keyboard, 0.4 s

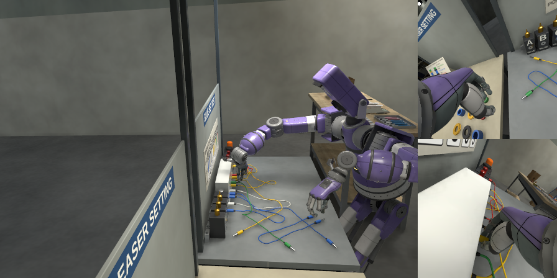R 140 838 1725, -5 100 1, 30 1 95, 8, tips 15 34 124, 24 58 126, 6 58 125, -10 43 55. L 385 675 1075, 0 100 0, 92 0 38, 25, tips 15 -27 124, 24 -67 125, 6 -67 125, -10 -40 66. Base. Camera 899, -2 32 95, 100 5 0

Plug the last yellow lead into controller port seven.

R> a9 f1 w2 x8
